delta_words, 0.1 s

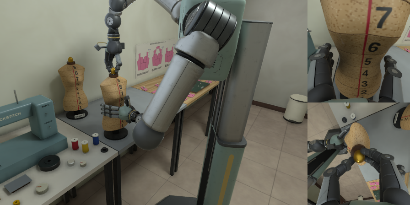R -187 289 1033, 1 100 0, -63 0 78, 19, tips 0 -18 144, 23 13 144, 0 19 147, -23 99 132. L -187 488 1017, -69 4 72, 72 0 69, 126, tips 0 76 145, 23 -74 147, 0 -74 147, -23 -74 147. Base. Camera 674, 2 41 91, 100 -5 0

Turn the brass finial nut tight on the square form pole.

R near 2 cw 20 close 16t500526486i500483492m500475488r500494505 L left 2 away 2 tipaway 0t500499500i500499500r500500500 B500500500
